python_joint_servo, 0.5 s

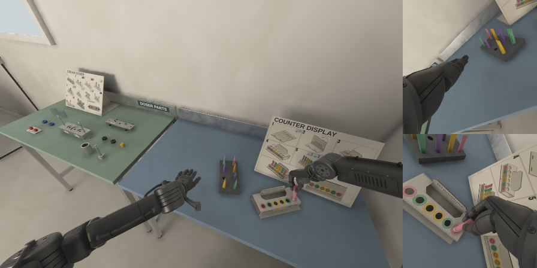R joints 89 86 -124 97 79 -37 14, 395 -482 87, -31 -2 -95, 95 3 -31, 2, tips 12 31 105, 20 44 106, 5 46 105, -9 36 47, -18 36 43. L joints 44 22 -75 108 14 -72 55, 463 -41 113, 8 -3 -100, -90 43 -9, 25, tips 46 -87 62, 23 -121 81, 4 -129 86, -15 -122 82, -33 -103 71. Torso joints 861. Base. Camera 136 -20 690, 74 -17 -65, -22 -98 0
right.servo_j([1.551, 1.502, -2.161, 1.685, 1.380, -0.638, 0.249])
right.gripper.move(0.002)
right.move_thumb(0.012, 0.031, 0.105)
right.move_index(0.020, 0.044, 0.106)
right.move_middle(0.005, 0.046, 0.105)
right.move_ring(-0.009, 0.036, 0.047)
right.move_little(-0.018, 0.036, 0.043)
left.servo_j([0.764, 0.384, -1.310, 1.886, 0.247, -1.252, 0.963])
left.gripper.move(0.025)
left.move_thumb(0.046, -0.087, 0.062)
left.move_index(0.023, -0.121, 0.081)
left.move_middle(0.004, -0.129, 0.086)
left.move_ring(-0.015, -0.122, 0.082)
left.move_little(-0.033, -0.103, 0.071)
torso.move(0.861)
base.move(0.000, 0.000, 0.000)

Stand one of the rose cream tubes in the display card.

right.servo_j([1.528, 1.647, -2.317, 1.821, 0.534, -0.254, 0.954])
right.gripper.move(0.000)
right.move_thumb(0.013, 0.042, 0.101)
right.move_index(0.018, 0.037, 0.103)
right.move_middle(0.005, 0.042, 0.103)
right.move_ring(-0.009, 0.035, 0.047)
left.servo_j([0.765, 0.384, -1.309, 1.884, 0.249, -1.250, 0.962])
left.move_index(0.022, -0.121, 0.081)
left.move_middle(0.004, -0.129, 0.085)
left.move_little(-0.034, -0.104, 0.071)
